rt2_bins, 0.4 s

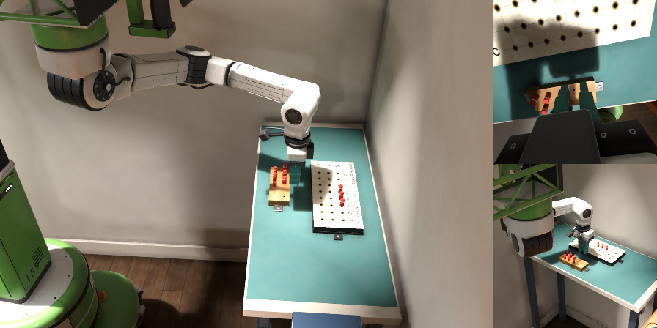R 769 221 900, 0 0 -100, 14 -99 0, 18. Base. Camera 861 -804 1778, -17 76 -63, 98 21 -1

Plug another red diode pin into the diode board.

0 89 138 121 128 128 128 207 128 128 128
